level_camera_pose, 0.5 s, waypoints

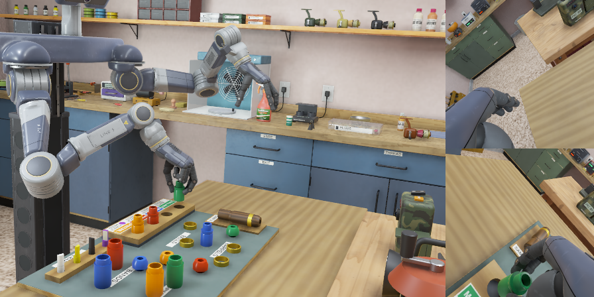R -101 419 1328, 1 100 1, 100 0 -6, 22, tips 15 27 124, 24 65 125, 6 64 125, -10 43 56, -22 42 51. L 117 195 1552, -1 100 0, -95 -1 32, 96, tips 15 12 123, 21 -106 124, 4 -106 125, -13 -107 122, -28 -104 102. Base. Camera 511, 1 22 98, 100 -6 0
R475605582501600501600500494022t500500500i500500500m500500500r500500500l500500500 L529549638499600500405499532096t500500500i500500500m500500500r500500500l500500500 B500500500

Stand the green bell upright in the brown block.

R475608584501600501600499494008t503530489i498484495m500485493
